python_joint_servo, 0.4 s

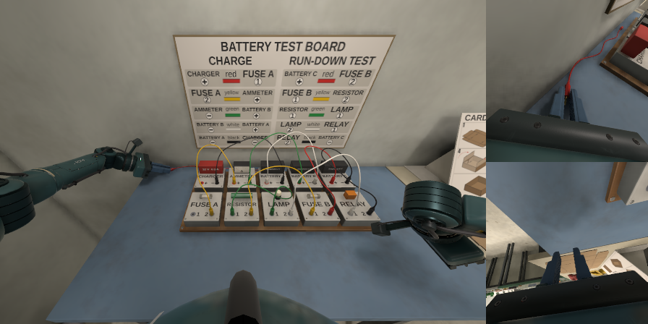R joints 100 85 -113 139 -123 113 -39, 281 -442 91, -1 -64 -76, 100 -1 -1, 24. L joints 76 43 -101 38 -20 59 -94, 644 328 15, 40 -71 -58, -87 -50 1, 11. Torso joints 348. Base. Head 0 38. Camera 115 0 469, 79 0 -62, 0 -100 0
right.servo_j([1.738, 1.485, -1.975, 2.420, -2.152, 1.978, -0.673])
right.gripper.move(0.024)
left.servo_j([1.319, 0.749, -1.758, 0.657, -0.346, 1.032, -1.645])
left.gripper.move(0.011)
torso.move(0.348)
base.move(0.000, 0.000, 0.000)
head.move(0.002, 0.664)

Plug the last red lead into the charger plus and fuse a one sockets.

right.servo_j([1.738, 1.486, -1.975, 2.421, -2.153, 1.978, -0.673])
left.servo_j([1.353, 0.811, -1.776, 0.779, -0.373, 0.972, -1.598])
left.gripper.move(0.000)
head.move(0.001, 0.662)
